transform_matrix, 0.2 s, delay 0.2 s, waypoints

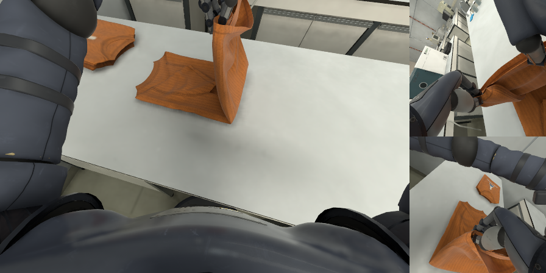R 462 0 273, -1 -2 -100, 40 92 -2, 0, tips 15 38 125, 22 51 126, 3 50 125, -12 46 122, -28 48 109. L 646 -46 273, 27 -3 -96, 3 100 -3, 0, tips 13 -42 124, 21 -51 126, 5 -51 126, -13 -47 122, -28 -49 109. Base. Head 3 62. Camera 115 3 445, 47 3 -88, 5 -100 0
right matrix: -0.918 0.397 -0.008 0.462 0.397 0.917 -0.021 0.000 -0.001 -0.022 -1.000 0.273; gripper: 0.000; thumb: 0.015 0.038 0.125; index: 0.022 0.051 0.126; middle: 0.003 0.050 0.125; ring: -0.012 0.046 0.122; little: -0.028 0.048 0.109
left matrix: -0.963 0.025 0.268 0.646 0.017 0.999 -0.033 -0.046 -0.269 -0.027 -0.963 0.273; gripper: 0.000; thumb: 0.013 -0.042 0.124; index: 0.021 -0.051 0.126; middle: 0.005 -0.051 0.126; ring: -0.013 -0.047 0.122; little: -0.028 -0.049 0.109
base: 0.000 0.000 0.000
head: 0.054 1.082

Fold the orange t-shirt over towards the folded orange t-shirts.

right matrix: -0.916 0.402 -0.006 0.472 0.402 0.916 -0.008 0.043 0.002 -0.010 -1.000 0.250; thumb: 0.020 0.077 0.104; index: 0.019 0.029 0.115; middle: 0.005 0.040 0.120; little: -0.027 0.048 0.109
left matrix: -0.966 -0.008 0.258 0.659 -0.013 1.000 -0.019 -0.002 -0.258 -0.022 -0.966 0.251; thumb: 0.020 -0.079 0.104; index: 0.019 -0.030 0.115; middle: 0.005 -0.041 0.120; little: -0.028 -0.050 0.110
base: 0.000 0.000 0.001
head: 0.057 1.079
